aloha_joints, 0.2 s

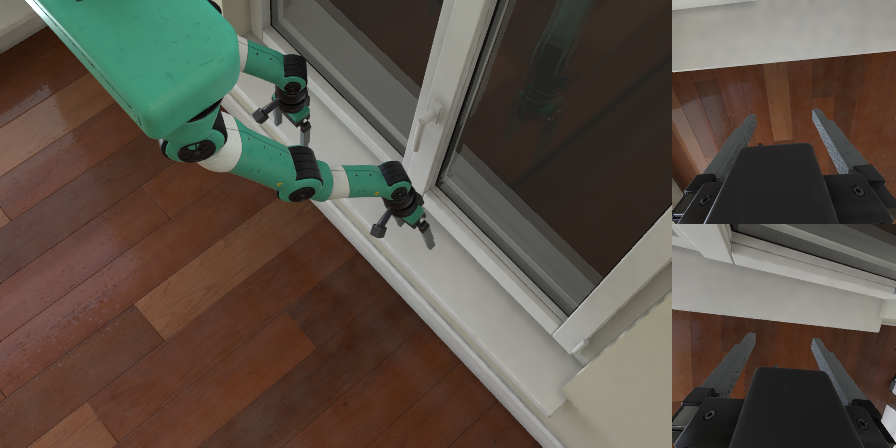R joints 24 28 38 -9 -49 -23, 389 -410 548, 21 -23 -95, 4 -97 25, 80. L joints -37 46 9 0 -55 37, 332 -52 570, 0 0 -100, 0 -100 0, 80. Torso joints 324. Base. Camera -339 -827 2316, 31 28 -91, 75 -66 5
[-0.650, 0.809, 0.153, -0.001, -0.960, 0.650, 1.00, 0.427, 0.482, 0.663, -0.166, -0.854, -0.401, 1.00, 0.324, 0.000, 0.000, 0.000]

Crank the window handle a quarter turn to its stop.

[-0.649, 0.810, 0.150, 0.000, -0.958, 0.649, 1.00, 0.370, 0.316, 0.869, -0.256, -0.714, -0.309, 1.00, 0.324, 0.000, 0.000, 0.000]
